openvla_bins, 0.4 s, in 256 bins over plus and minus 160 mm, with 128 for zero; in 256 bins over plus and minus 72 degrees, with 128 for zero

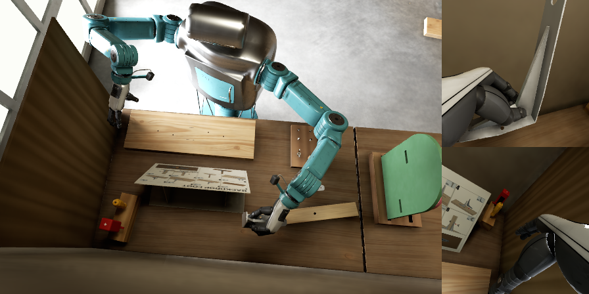R -341 -127 1052, -1 34 94, -49 82 -30, 96, tips 15 -12 123, 21 106 124, 4 106 125. L 100 242 947, -70 21 68, 4 -94 33, 5, tips 15 -36 124, 20 -56 125, 3 -57 125. Base. Camera 1294, 1 -33 -94

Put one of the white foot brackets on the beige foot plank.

128 128 128 128 128 128 255 128 128 128 128 128 128 128 128 128 129 120 120 128 128 128 0 128 128 128 128 128 128 128 128 128 128 128 128
